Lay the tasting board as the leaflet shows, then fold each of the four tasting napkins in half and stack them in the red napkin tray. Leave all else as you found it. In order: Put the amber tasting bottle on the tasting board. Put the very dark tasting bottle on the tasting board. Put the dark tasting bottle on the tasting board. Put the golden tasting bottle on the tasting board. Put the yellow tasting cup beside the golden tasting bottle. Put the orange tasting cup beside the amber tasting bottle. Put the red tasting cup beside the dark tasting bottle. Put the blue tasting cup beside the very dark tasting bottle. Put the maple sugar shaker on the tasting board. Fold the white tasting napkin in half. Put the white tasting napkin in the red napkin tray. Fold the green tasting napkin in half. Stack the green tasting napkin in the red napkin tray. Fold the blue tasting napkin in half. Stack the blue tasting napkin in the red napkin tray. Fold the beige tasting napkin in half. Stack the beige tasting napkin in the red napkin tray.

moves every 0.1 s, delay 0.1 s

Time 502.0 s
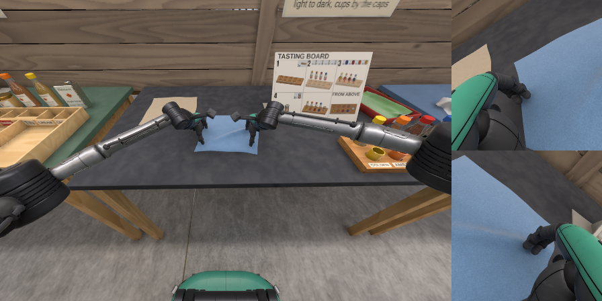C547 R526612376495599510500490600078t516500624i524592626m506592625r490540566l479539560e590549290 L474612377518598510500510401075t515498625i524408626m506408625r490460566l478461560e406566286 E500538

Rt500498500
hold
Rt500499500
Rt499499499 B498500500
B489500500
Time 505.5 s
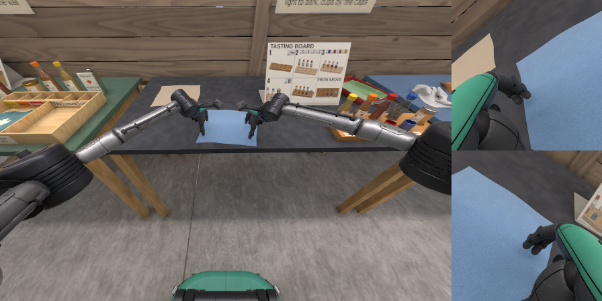C547 R525609384484598509501491600076t515502624i524592625m506592625r490540566l479539560e588549291 L474610390507599510500510400075t515499625i524408626m506408625r490460566l478461560e417563293 E500538

R499507504 L500506505
R500507502 L500507502
R501504501 L499505501
R500502498 L500502497
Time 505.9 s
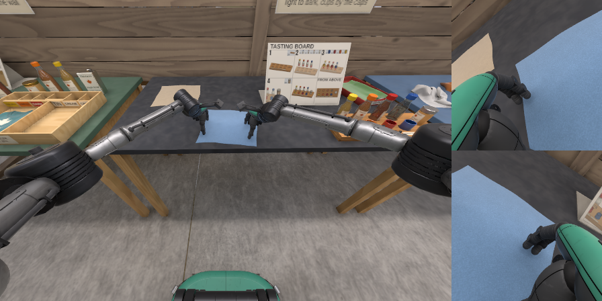C547 R525611386482598509500491600076t515502624i524592625m506592625r490540566l479539560e587551292 L474612393506599509499509400076t515499625i524408626m506408625r490460566l478461560e421563294 E500538

R500501496 L500500493
R500500493 L500500490
R500500491t500498500 L500500487
R500500491 L500500486e488500495
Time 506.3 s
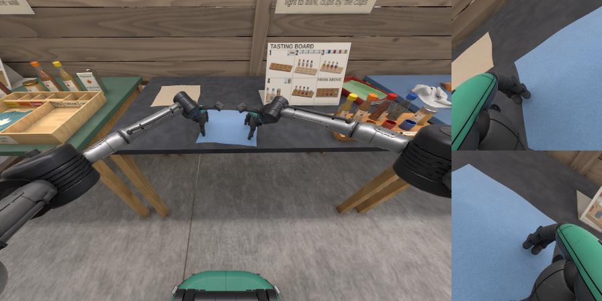C547 R525612385483598509500491600075t515503624i524592625m506592625r490540566l479539560e588551291 L474613390506599510499510400075t515499625i524408626m506408625r490460566l478461560e419564293 E500538

R500500491 L500500485
R501501491t500498500e506497497 L499500486t500501499
R501501492 L500500487500500500500
R500501492 L500500489
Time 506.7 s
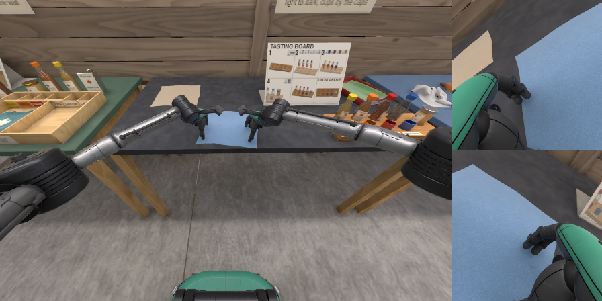C547 R525612381482598509500490600075t515503625i524592625m506592625r490540566l479539560e590551290 L474613384506599510500510400074t515497625i524408626m506408625r490460566l478461560e414564291 E500538

R500501492t500496500 L500500489t500501500
R500501493 L500500489
R500501493t500496499 L500500488
R500501493t499496499 L500500489
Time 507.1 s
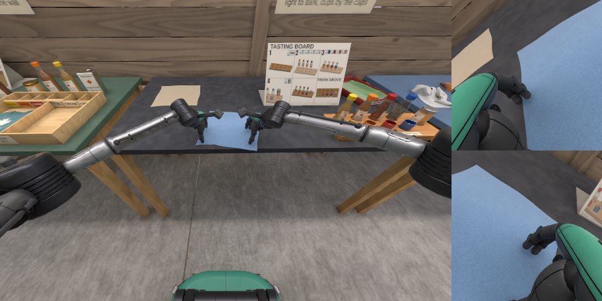C547 R525612378483598509501491600075t515502625i524592625m506592625r490540566l479539560e592550289 L474613380506599510500510401075t515498624i524408626m506408625r490460566l478461560e411565289 E500538

R500501492 L500500489
R500500493 L500500490
R500500495 L500500492
Lt500502500
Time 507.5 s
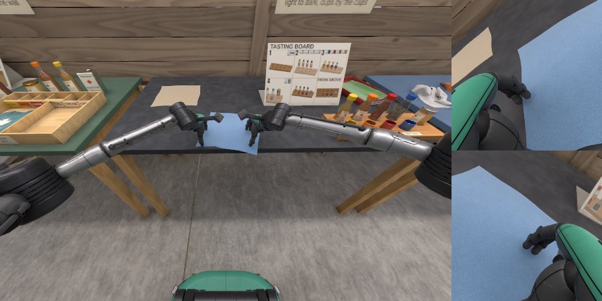C547 R525612375482598509500491600077t515501624i524592625m506592625r490540566l479539560e594551288 L474613375506599510500510401075t515498624i524408626m506408625r490460566l478461560e408566287 E500538

hold
L500500500t500501500
Lt500499500
hold
Rt500499500 L500498500
L500495501
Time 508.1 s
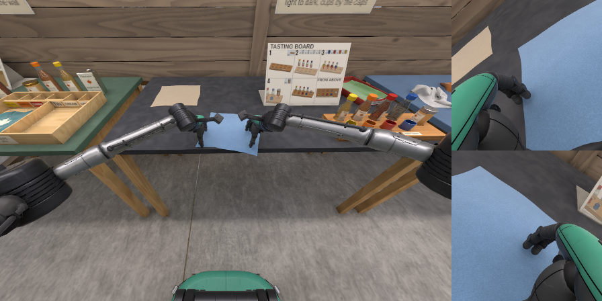C547 R525612374482598509500491600077t515500624i524592625m506592625r490540566l479539560e594551287 L474613374506599510500510400076t515499624i524408626m506408625r490460566l478461560e407566287 E500538

L501492503
L501492505
Rt499500500 L504495513
Rt499500500 L507497521
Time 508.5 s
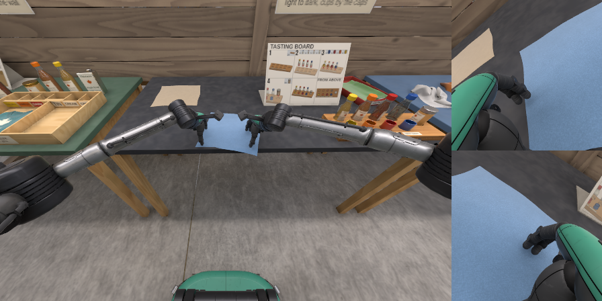C547 R525612375483598509500491600077t515500624i524592625m506592625r490540566l479539560e594551287 L474610375506599510500510400075t515498624i524408626m506408625r490460566l478461560e408565287 E500538

Rt500501500 L508498523e519494512
L507500521e517494511
L504503515
L502506508
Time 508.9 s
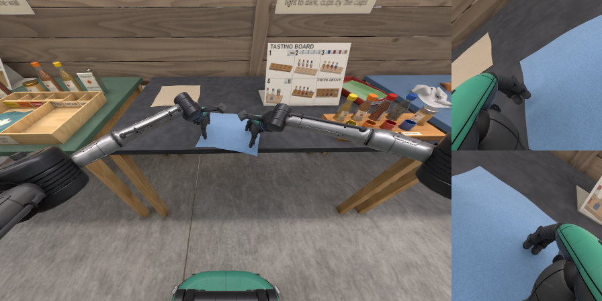C547 R525612374482598509500491600077t515500624i524592625m506592625r490540566l479539560e594551287 L477610384506599509499510400075t515498624i524408626m506408625r490460566l478461560e415563292 E500538

L500506504
L500505501
Rt500501500 L500503497
L499501494
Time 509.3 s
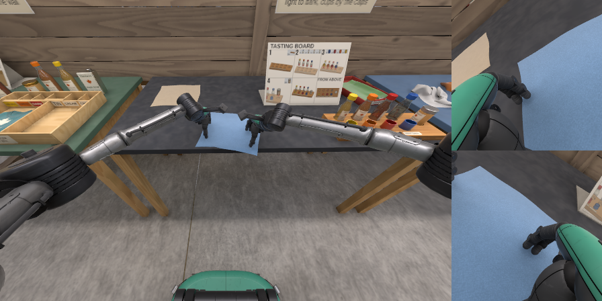C547 R525612374483598509500491600077t515500624i524592625m506592625r490540566l479539560e594551287 L477612386506599510500510400075t515498624i524408626m506408625r490460566l478461560e418563293 E500538

L498500490
L498500488
Rt500502500 L498500487
L499500488
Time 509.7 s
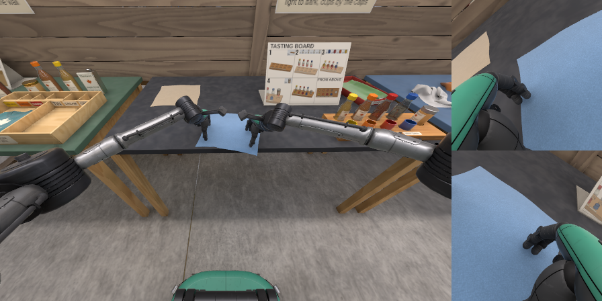C547 R525612374482598509500491600077t515501624i524592625m506592625r490540566l479539560e594551287 L477612383506599510500510401075t515498624i524408626m506408625r490460566l478461560e415564291 E500538

L499500489t500501500
L499500489
Rt500501501 L499500490
L500500490
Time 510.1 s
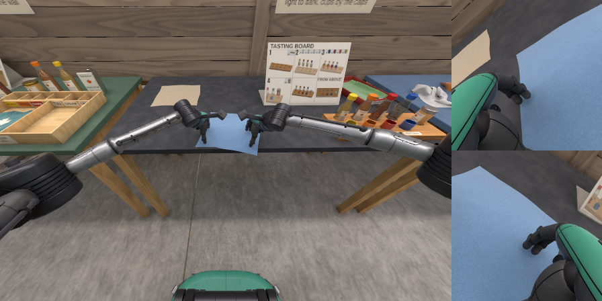C547 R525612374482598509500491600076t515501624i524592625m506592625r490540566l479539560e594551287 L476612378506599510500510401075t515498624i524408626m506408625r490460566l478461560e411565289 E500538

L500500491
L500500493
L500500496
hold
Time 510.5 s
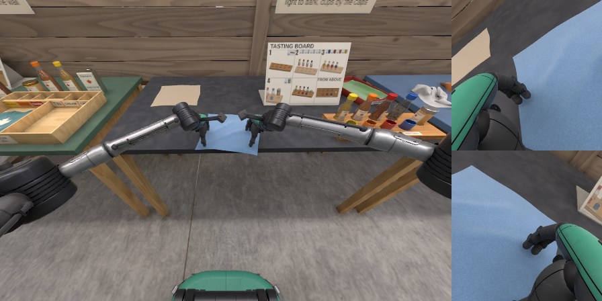C547 R525612374482598509500491600076t515502625i524592625m506592625r490540566l479539560e594551287 L476612374506599510500510401075t515498624i524408626m506408625r490460566l478461560e409566288 E500538

Lt500502500
Rt500500499
hold
R500499500 L500498500
R500497501 L500495501499500500500
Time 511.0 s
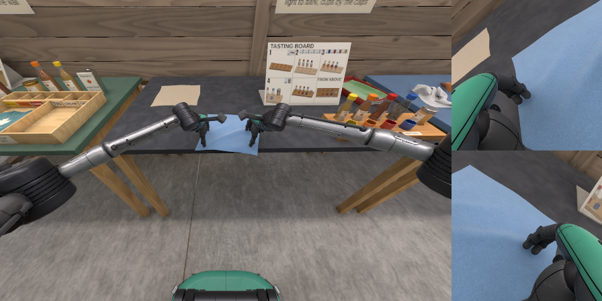C547 R525612374483598509500491600076t515501624i524592625m506592625r490540566l479539560e594551287 L476612374506599510500510400076t515499624i524408626m506408625r490460566l478461560e409566288 E500538

R500495501 L500494505497500500500
R500494501 L500495510496500500500t500499500
R500495500 L501497516495500500500
R500497500 L501500520494500500500
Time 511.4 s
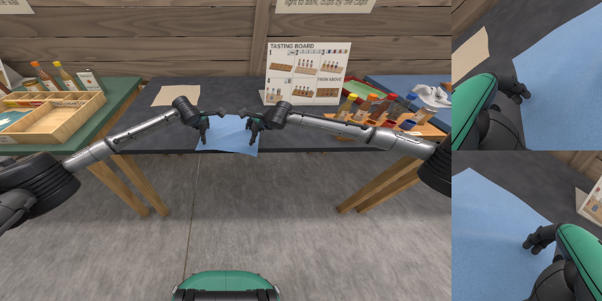C547 R525610375483598509500491600076t515502624i524592625m506592625r490540566l479539560e594550288 L476610377506600505500505400076t515499624i524408626m506408625r490460566l478461560e411565289 E500538

L501503517496500500500
L500506510e508496505
L499506504
L499504501
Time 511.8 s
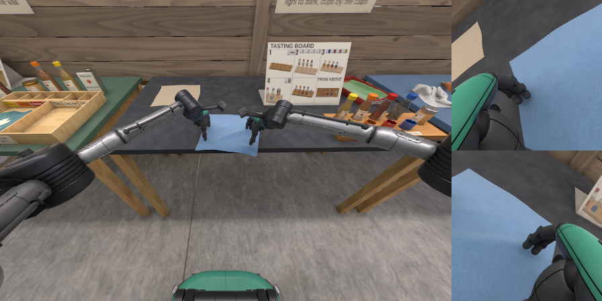C547 R525610375482598509500491600076t515502624i524592625m506592625r490540566l479539560e594550287 L477612382506600500500500400076t515499624i524408626m506408625r490460566l478461560e417563293 E500538

L500503499500500500500
L500502497
L500500494
L499500492
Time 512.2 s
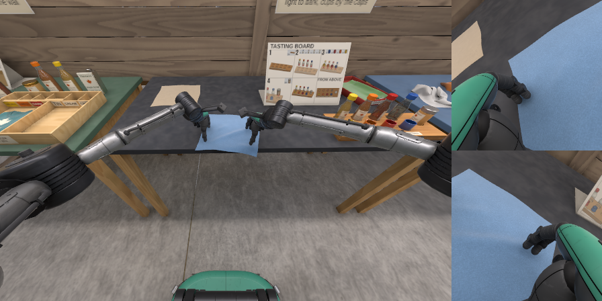C547 R525610375482598509500491600076t515502624i524592625m506592625r490540566l479539560e594550287 L476613382506600500499500400076t515499624i524408626m506407625r490460566l478461560e417563293 E500538

L499500489
L499500487
L499500488
L499500490
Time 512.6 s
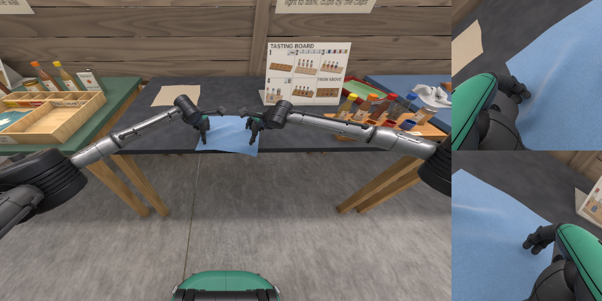C547 R525610375482598509500491600076t515502624i524592625m506592625r490540566l479539560e594550287 L476613377506600501500501400076t515499624i524408626m507407625r490460566l478461560e414564291 E500538

L500500494m500502500
hold
hold
R500499500 L499495500
R500499500501500500500 L499490500m499502500
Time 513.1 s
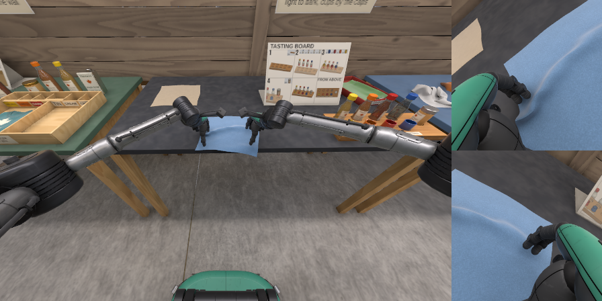C547 R525610375482598509500491600076t515502624i524592625m506592625r490540566l479539560e594550287 L476613375506600500499500400076t515499624i524408626m507407625r490460566l478461560e412564290 E500538

R500498500 L498486500
R500498499 L499486499501500500500m500499500
R500498499 L499490498
R500498499 L499495494501500501500
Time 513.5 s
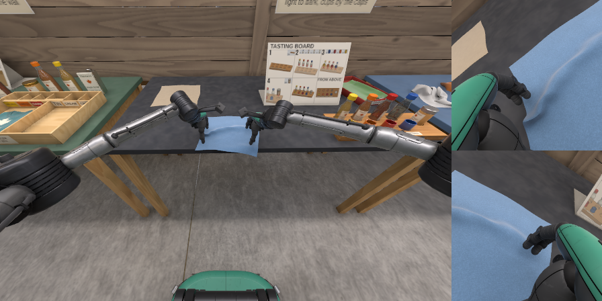C547 R525609375482598510500490599076t515502624i524592625m506592625r490540566l479539560e595550287 L475609375506600501500501400075t515499624i524408626m506409625r490460566l478461560e411563290 E500538

R500497499 L499498484502500500500
R500497498 L499501473502500500500
R500497497 L499501470502500500500
L500502473e485501489
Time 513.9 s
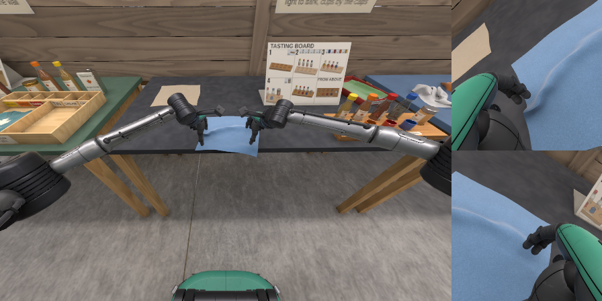C547 R525608374482598510500490599076t515502624i524592625m506592625r490540566l479539560e595550287 L475607369505600503500504400076t515499624i524408626m506408625r490460566l478461560e406564287 E500538

R500498499 L501504482501500500500e491500493
R500499499 L500507490
L500510495
R500499499 L500511497
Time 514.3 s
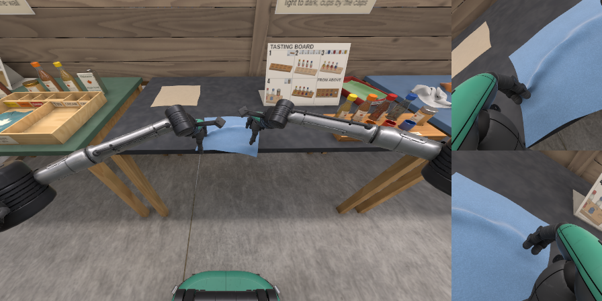C547 R525608374482598510500490599076t515502624i524592625m506592625r490540566l479539560e595549287 L475609361505600506500506400076t515499624i524408626m506408625r490460566l478461560e402565284 E500538

L500511497
R500499499 L500510497
R500499499 L500506496
R500499499 L500503495
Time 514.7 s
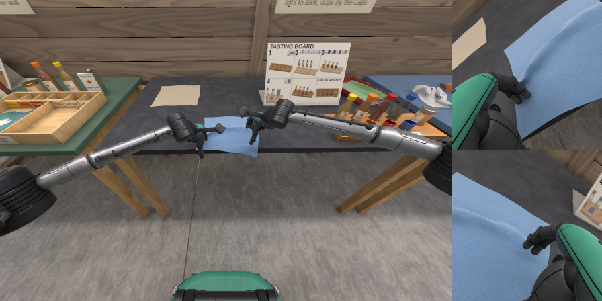C547 R525608373482598510500490599076t515502624i524592625m506592625r490540566l479539560e596549287 L475614360505600505500505400076t515499624i524408626m506408625r490460566l478461560e402567283 E500538

L500502494
R500499499 L500502492
L500502491m500504501
L500502490m500505501
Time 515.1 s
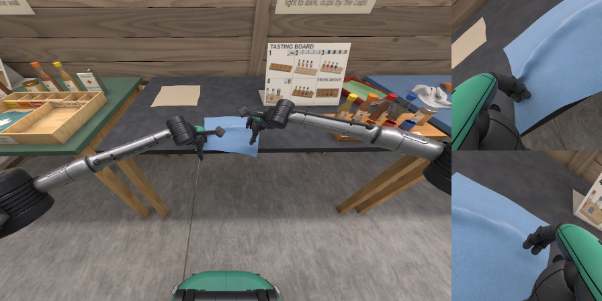C547 R525607373482598510500490599076t515502624i524592625m506592625r490540566l479539560e596549287 L475614358505600506500506400078t515499624i524408626m506404625r490460566l478461560e401567282 E500538

R500499500 L500502489m500507500
R500499499 L499502489m500508500
L499502490m499509500
L500502492m499508500
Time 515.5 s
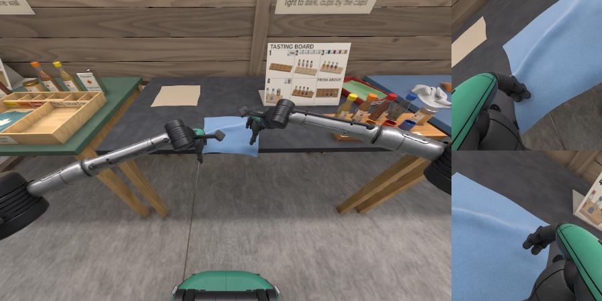C547 R525607373482598510500490599076t515502624i524592625m506592625r490540566l479539560e596549287 L475614354505600506500506400077t515499624i524408626m507404625r490460566l478461560e399567280 E500538

R500499500 L500502495m499508500
hold
hold
hold
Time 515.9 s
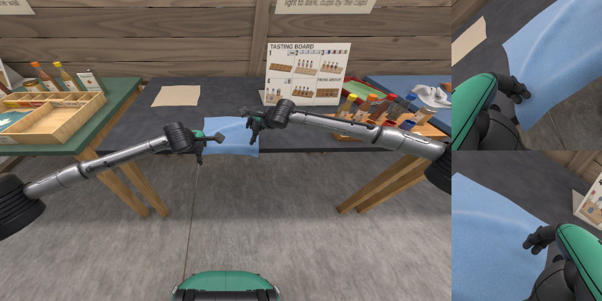C547 R525607373482598510500490599076t515502624i524592625m506592625r490540566l479539560e596549286 L475614352505600506500506400076t515499624i524408626m506407625r490460566l478461560e398567279 E500538

Lm500506501
R500499500501500500500t500503500i500499500m500498500 Lt500498500i500501500
R500498498502500500500t500509500i500493500m500493500 L500501498t500493500i500506500m500502500
R499495495502500500500t500512500i500488500m500488500 L500500498t500488500i500511500m500501500
R499493493504500500500t500506500i500489500m500489500 L500498498501500500500t500493500i500506500m500501500
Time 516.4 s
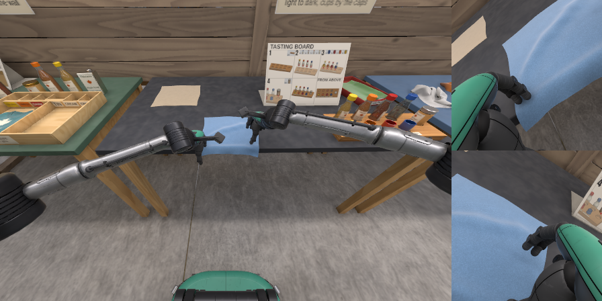C547 R525607372483598512500488599066t515507624i524588626m506588625r490540566l479539560e597549286 L475614352505600506500506400070t515495624i524412626m506407625r490460566l478461560e398567279 E500538

R500492491506500500500t500505500i500496500m500495500 L500496498503500500500t500494500i500501500m500507500r500500499l500500499
R500494488507500500500i500499500l500500499e510499492 L500495498504500500500t500501500i500501500m500501500r499500500
R500495486508500500500t500509500i500497500m500497500r500500498l500500498e510500492 L500495498506500500500t500497500i500504500m500505500r499500500
R499498485509500500500t500499500i500499500m500499500r500500499l501500500e510504490 L500496498508500500500m500505500r500500501l501500500e495499496
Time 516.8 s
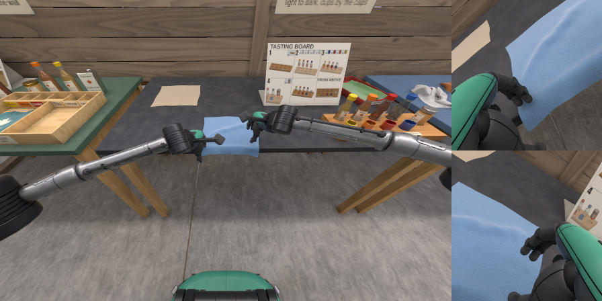C547 R525603369483596521500479598052t515514624i524580626m506580625r490540566l479539560e600549283 L475613351505599511500511401060t515488624i524417626m506411625r490460566l478461559e397567279 E500538

R500501484510500500500t500499500r500500501l500500501e510508489 L500497498510500500500
R500501483511500500500r500500501l500500501e510509488 L500497498512500500500m500505500
R499502482512500500500e509511488 L500500497513500500500m500505500
R499502484512500500500 L500499497514500500500t500491499i500505499m500504499r500500498
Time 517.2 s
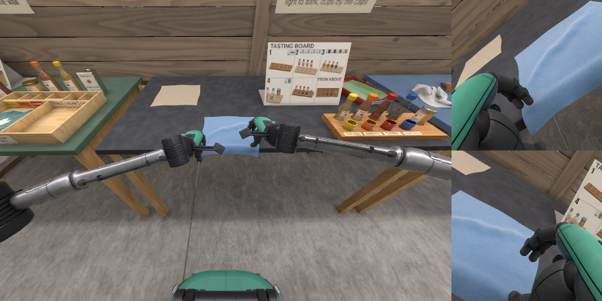C547 R525603362483592536500464593050t515515624i524579626m506579625r490540566l478539560e604551279 L475611351505596526500526404052t515486624i524420626m506417625r490460567l479461559e395568276 E500538

R500503484512500500500 L499500497515500500500t499500500i500501500m500501500r500500499
R500503484512500500500 L500501497515500500500t500502500i500499500m500501500
R500503484512500500500 L500501497514500500500
R500505484511500500500 L500501496514500500500
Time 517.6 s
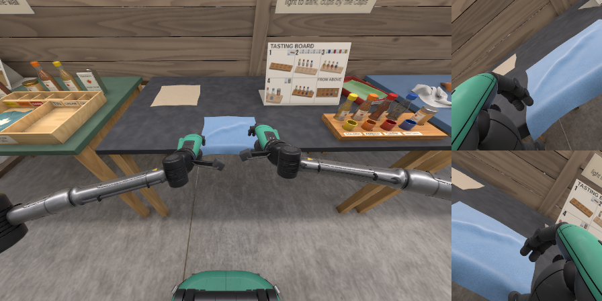C547 R525604356483584552500448585050t515514624i524579626m506579625r490540566l478539560e607556274 L475611351505589546500546411049t515485624i524421625m506420625r490460566l479461559e393571272 E500538

R500506484511500500500 L499503495514500500500
R500506485511500500500 L499505495514500500500e500508492
R500508485512500500500 L499506495514499500500e501508494
R500509487512500501500 L500507495514499500500
